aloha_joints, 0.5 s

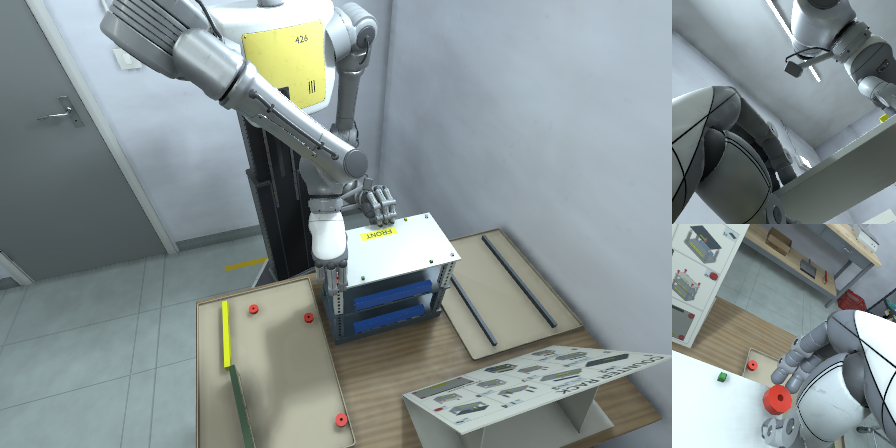R joints 112 39 -125 102 -111 57 -58, 614 -146 276, 0 0 -100, 89 -46 0, 33, tips 14 26 134, 25 75 136, 7 76 135, -11 43 71. L joints -12 1 -36 113 29 24 -41, 534 33 271, 97 -24 -9, -9 2 -100, 25, tips 11 -2 133, 22 -42 120, 5 -43 116, -11 -41 117. Torso joints 931. Base. Camera 1001 -354 871, -62 34 -71, 50 87 -2
[-0.217, 0.017, -0.621, 1.971, 0.506, 0.426, -0.719, 0.24, 0.011, -0.002, 0.133, 0.022, -0.042, 0.120, 0.005, -0.043, 0.116, -0.011, -0.041, 0.117, 1.957, 0.676, -2.183, 1.788, -1.934, 1.001, -1.004, 0.32, 0.014, 0.026, 0.134, 0.025, 0.075, 0.136, 0.007, 0.076, 0.135, -0.011, 0.043, 0.071, 0.931, 0.000, 0.000, 0.000]

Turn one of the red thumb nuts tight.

[-0.215, 0.020, -0.621, 1.966, 0.509, 0.432, -0.715, 0.23, 0.010, -0.001, 0.134, 0.021, -0.042, 0.120, 0.005, -0.043, 0.116, -0.011, -0.041, 0.114, 1.957, 0.676, -2.182, 1.788, -1.932, 1.003, -1.000, 0.22, 0.015, 0.031, 0.134, 0.025, 0.068, 0.135, 0.007, 0.071, 0.135, -0.011, 0.044, 0.070, 0.931, 0.000, 0.000, 0.000]
